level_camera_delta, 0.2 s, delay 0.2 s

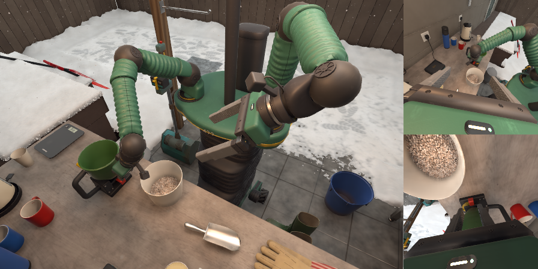R -340 706 498, -42 87 25, -51 0 -86, 40. L -3 367 353, -75 62 22, 26 -3 97, 110. Base. Camera 1750, -4 71 70, 100 6 0

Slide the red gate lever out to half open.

R476544515503501506500 L500500500500500500500 B500500500
